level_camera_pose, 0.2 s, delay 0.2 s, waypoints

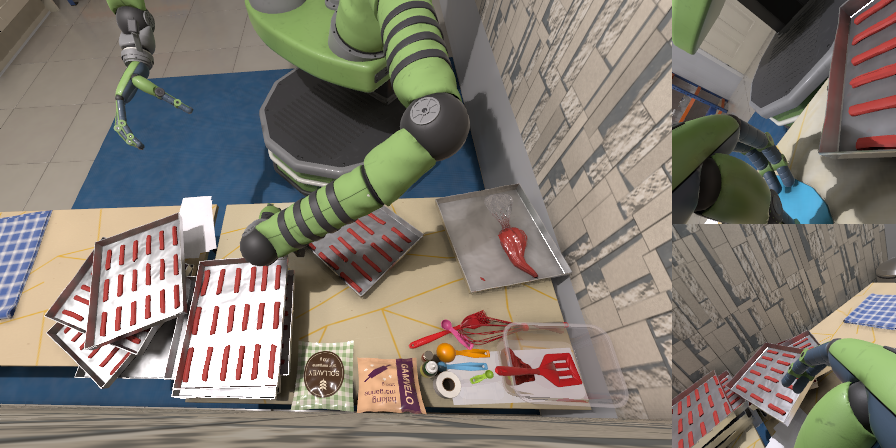R -455 528 584, 56 59 -58, -75 6 -66, 118, tips 15 -28 141, 23 110 144, 6 110 144. L -254 768 406, -37 92 10, -10 7 -99, 55, tips 15 -6 146, 23 -76 143, 6 -76 144. Camera 1117, -8 87 49, 100 9 0
R386632396556559442425506434118t500500500i500500500m500500500 L437692352463592510490507401055t500500500i500500500m500500500

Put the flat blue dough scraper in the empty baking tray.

L435693362475595520462509408054t502500500m500499500
